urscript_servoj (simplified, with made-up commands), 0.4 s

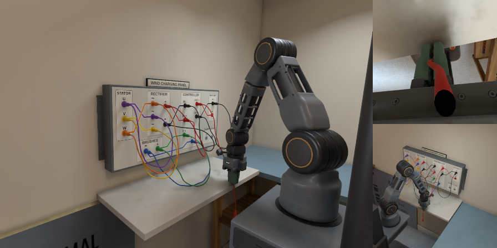R joints 23 24 133 1 21 -20, 365 -126 22, 3 0 -100, -7 -100 0, 3. Torso joints 503. Base. Camera -62 615 378, 69 -71 -15, -72 -70 3
servoj([0.3958, 0.4237, 2.3270, 0.0207, 0.3613, -0.3467])
rq_move(247)
set_torso([0.503])
set_base([0.000, 0.000, 0.0000])

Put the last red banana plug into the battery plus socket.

servoj([0.4394, 0.2273, 2.3138, 0.0144, 0.5688, -0.3261])
rq_move(254)
set_base([0.000, 0.000, -0.0001])
